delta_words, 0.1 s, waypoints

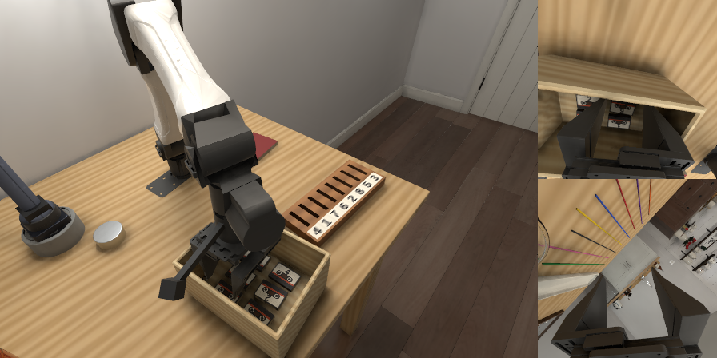R -434 377 -27, 74 50 -44, 67 -55 50, 75. L -103 443 237, -5 100 -7, -81 0 59, 58. Camera 493, -4 67 74, 100 6 0

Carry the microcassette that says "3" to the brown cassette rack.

L right 3 down 16 near 2 tipnear 1 tipright 1
